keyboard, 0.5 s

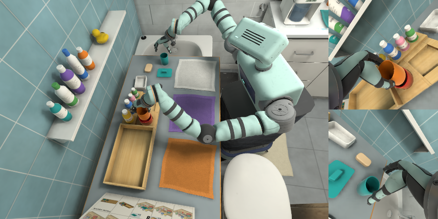R -97 787 883, 0 100 0, -95 0 31, 81, tips 13 -10 104, 18 87 104, 3 88 105. L -199 762 436, 0 100 -1, 99 0 -15, 57, tips 13 -7 104, 17 -77 107, 3 -75 105. Base. Camera 1693, -10 86 49, 99 11 0

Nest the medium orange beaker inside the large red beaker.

L> a1 f3 x15 thumb -1 0 0 index 1 0 0
